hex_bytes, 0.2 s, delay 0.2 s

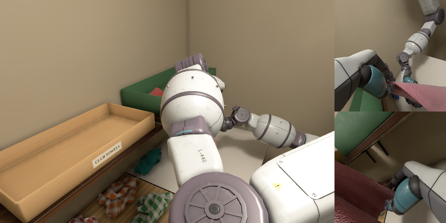R 121 552 857, -53 40 -75, -82 0 58, 26, tips 22 36 153, 30 81 154, 6 83 155. L 140 331 781, -12 87 47, -77 22 -60, 0, tips 23 -49 152, 30 -68 154, 6 -67 153. Base. Camera 1518, -2 41 91, 100 5 0

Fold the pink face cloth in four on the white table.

800800800800800800CE98018007FD7FF7FC8038007FB801800800800800800800FFF800800800800800800800800800800800800
